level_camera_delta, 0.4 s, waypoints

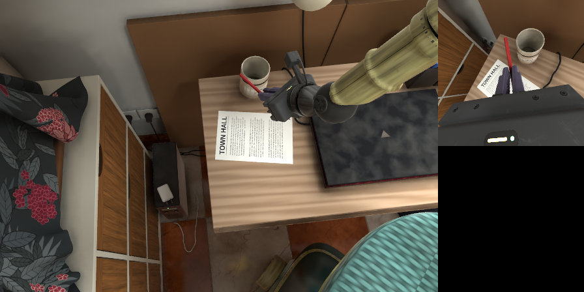R 102 691 397, -45 74 50, 74 -1 68, 7. Camera 841, -1 93 36, 100 2 0

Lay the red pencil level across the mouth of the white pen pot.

R493505579501532500493
